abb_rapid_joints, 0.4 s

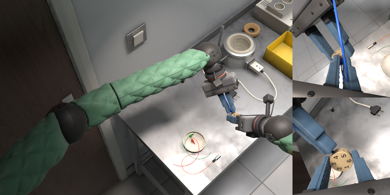R joints 45 74 -75 111 -114 23 -149, 710 -399 186, 55 45 -70, 28 -89 -35, 39. L joints 61 -9 -73 51 98 -84 -134, 733 -379 208, -54 -44 -72, -4 87 -50, 8. Torso joints 927. Camera 158 -187 1190, 52 9 -85, 8 -100 -6
T_ROB_R: MoveAbsJ [45.5,73.9,-74.8,111.0,-113.8,23.1,-148.5], vmax, fine, tool0;
T_ROB_R: g_MoveTo 39.3;
T_ROB_L: MoveAbsJ [61.0,-9.3,-73.1,51.3,98.2,-83.6,-133.6], vmax, fine, tool0;
T_ROB_L: g_MoveTo 7.5;
Set_torso [926.8];

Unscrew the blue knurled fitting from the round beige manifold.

T_ROB_R: MoveAbsJ [45.5,73.9,-74.8,111.1,-113.7,23.2,-148.5], vmax, fine, tool0;
T_ROB_R: g_MoveTo 29.2;
T_ROB_L: MoveAbsJ [61.1,-9.2,-73.1,51.5,98.1,-83.5,-120.4], vmax, fine, tool0;
T_ROB_L: g_MoveTo 0.4;
